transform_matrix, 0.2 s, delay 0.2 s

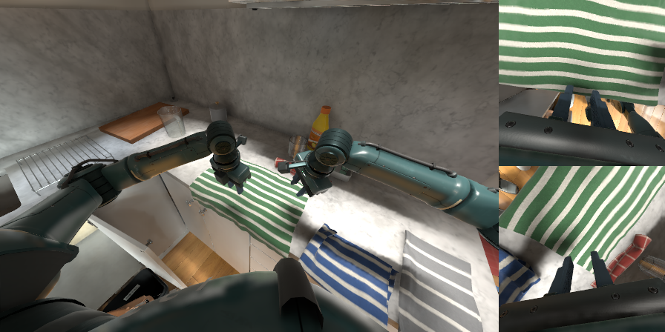R 476 -61 1033, 27 16 -95, 81 50 31, 30. L 447 133 1022, 16 -6 -98, -46 -89 -2, 30. Base. Head 12 42. Camera 111 16 1432, 73 15 -67, 21 -98 0
right matrix: -0.525 0.807 0.270 0.476 0.851 0.500 0.160 -0.061 -0.006 0.314 -0.949 1.033; gripper: 0.030
left matrix: 0.874 -0.458 0.163 0.447 -0.455 -0.889 -0.058 0.133 0.172 -0.023 -0.985 1.022; gripper: 0.030
base: 0.000 0.000 0.000
head: 0.209 0.733

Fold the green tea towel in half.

right matrix: -0.525 0.807 0.270 0.476 0.851 0.500 0.158 -0.060 -0.007 0.313 -0.950 1.034
left matrix: 0.874 -0.458 0.163 0.447 -0.455 -0.889 -0.060 0.134 0.173 -0.022 -0.985 1.022
base: 0.000 0.000 0.123
head: 0.211 0.733
